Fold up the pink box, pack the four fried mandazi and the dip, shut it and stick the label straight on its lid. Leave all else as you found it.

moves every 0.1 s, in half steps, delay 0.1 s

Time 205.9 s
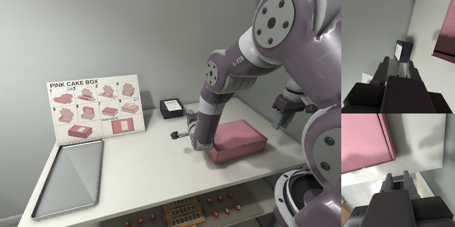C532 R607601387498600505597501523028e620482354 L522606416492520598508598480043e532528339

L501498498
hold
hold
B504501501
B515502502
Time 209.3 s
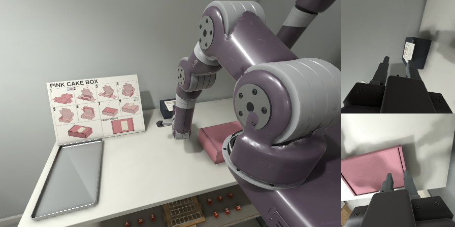C532 R591601414498600505596501526028e606482380 L507608441494509599501600491043e517537363

L496562536500498500487
L496558540
L496536540499500502494
L497518538499500502500
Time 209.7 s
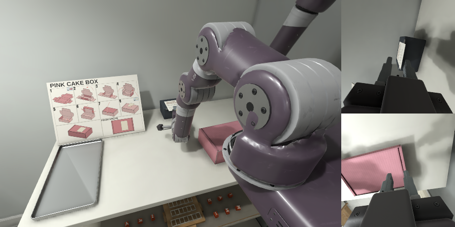C532 R591601414498600505596501526028e606483380 L506618448494508599501600492030e518549364

L498506537
L500500522
L501498506
hold
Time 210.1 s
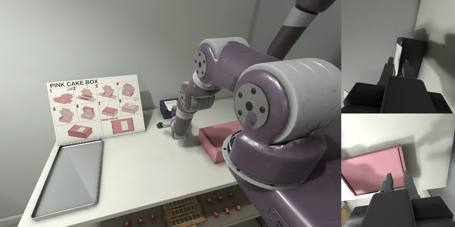C532 R591601414498600505596501526028e606482380 L506620455494508599500600492024e519555365

L501498498500500500476
hold
hold
hold
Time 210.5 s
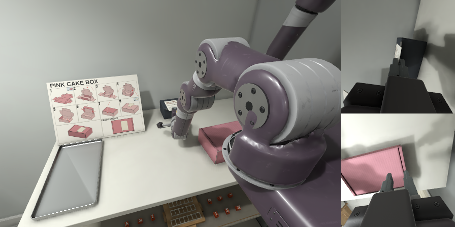C532 R591601414498600505596501526028e606482380 L506620455494508599500600492000e519555365

hold
hold
L499498497
L499484497
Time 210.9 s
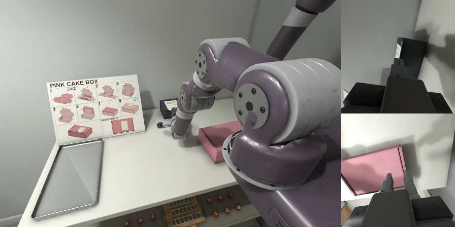C532 R591601414498600505596501526028e606483380 L506620455494508599501600492000e519555365

L500468496
L502456485
L503452473
L503450466
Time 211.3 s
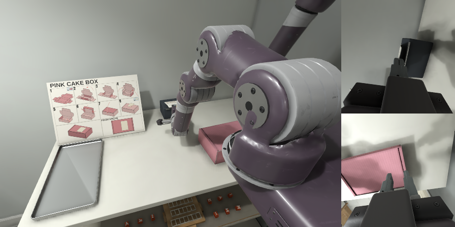C532 R591601414498600505596501526028e606482380 L506613453494509599500600491000e519548365

L504454467
L501470479
L500488493
hold
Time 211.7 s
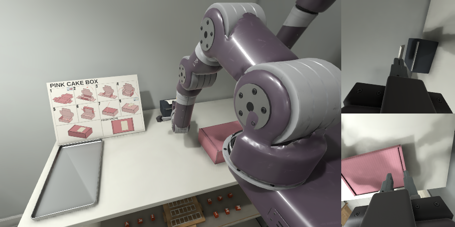C532 R591601414498600505596501526028e606483380 L506606448494509599500600491000e518537364

L501498498
R497498505 L507492493500498500500
R475494536502498501500 L533472464500492500500
R450492570500496500500 L561452434501484498500
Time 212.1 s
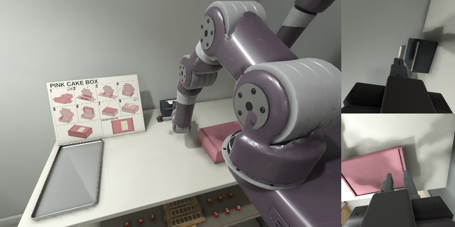C532 R590601415498600505596501526028e606483380 L507605446492509599500600491000e518536364

R441490586500496500500 L574442421500480500500
R440490590500496500500 L572444425502482501500
R441490588502496501500 L543466454502490501500
R442490584502496501500 L515488484
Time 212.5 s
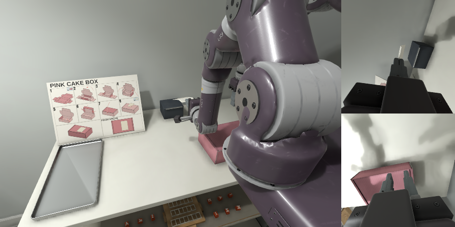C532 R577599434498600504596501529028e600491387 L522594431480510597502600491000e533521361

R461494551
hold
hold
hold
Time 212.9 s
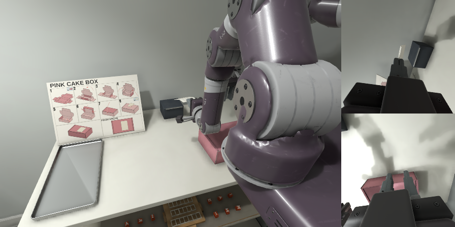C532 R570598443498600504595501531028e597499391 L522594431479509597502600491000e535520361

hold
hold
L499498502
hold
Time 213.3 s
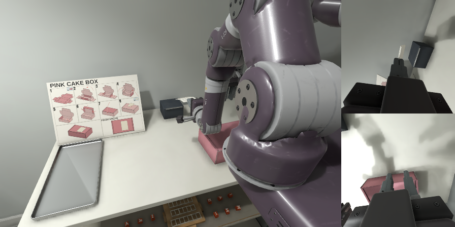C532 R570598443498600504595501531028e597499391 L522593430479509597502600491000e535520361

L501498498
hold
hold
R501498498
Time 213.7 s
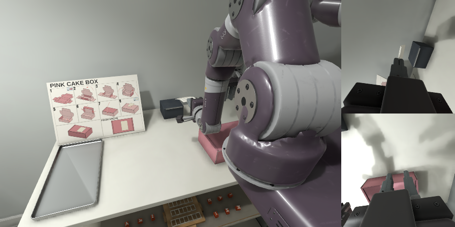C532 R570598443498600504595501531028e597499391 L522593431479509597502600491000e535520361

B496499500
B484497500
B468495500
B456493499
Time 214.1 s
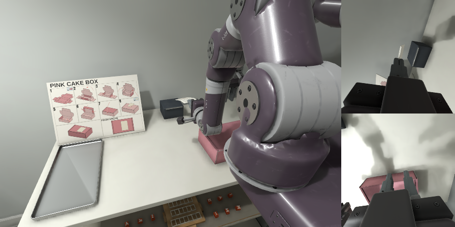C532 R572599440498600504595501531028e598498389 L524594428479510597502600491000e536520358

B451492499
B453493499
B463494499
B478496500
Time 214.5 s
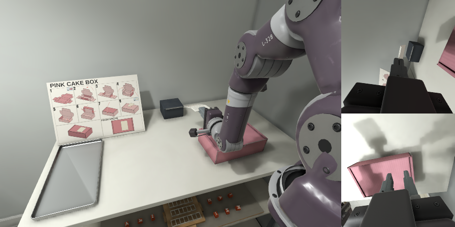C532 R582597418497600505595501530028e607498370 L534592406480508598501600492000e545520340

L494508513
hold
hold
hold
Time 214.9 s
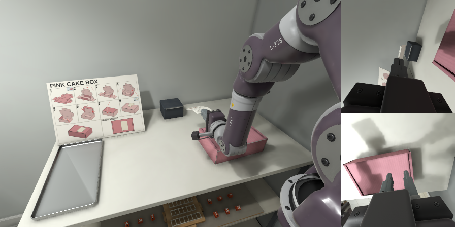C532 R583599418498600504595501530028e609499365 L534594406479509597502600491000e547521335

hold
hold
hold
hold
